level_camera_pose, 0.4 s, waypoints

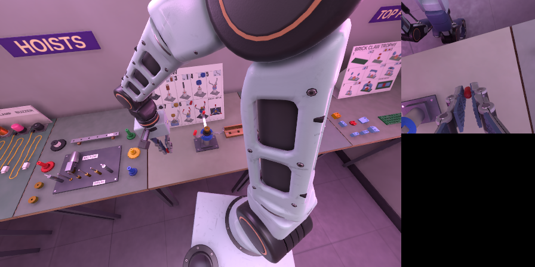R -137 522 280, 11 99 -3, -97 10 -21, 12. Camera 1519, 0 83 56, 100 0 0
R466631320511599497403510479012

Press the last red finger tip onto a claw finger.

R480614327522597492404520478000
